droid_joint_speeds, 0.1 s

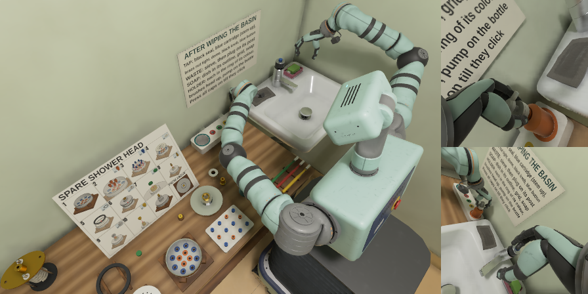R joints 78 100 -38 99 130 -87 31, 521 -382 313, 0 0 -100, 94 34 0, 52, tips 12 7 105, 17 71 106, 3 71 105. L joints 95 11 -57 56 63 -76 67, 669 -117 126, 12 -4 -99, -93 34 -13, 23, tips 12 -19 104, 20 -54 105, 4 -54 105. Torso joints 166. Base. Camera 50 517 968, 46 -39 -80, -69 -73 -4

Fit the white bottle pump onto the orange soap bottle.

[0.01, 0.00, 0.00, 0.02, 0.00, -0.01, 0.02, 0.36, 0.000, 0.000, 0.000, 0.000, 0.000, 0.000, 0.000, 0.000, 0.000, 0.09, -0.12, 0.10, -0.31, 0.31, -0.21, -0.20, 0.90, 0.000, 0.000, 0.000, 0.000, 0.000, 0.000, 0.000, 0.000, 0.000, 0.000, 0.000, 0.000, 0.00]
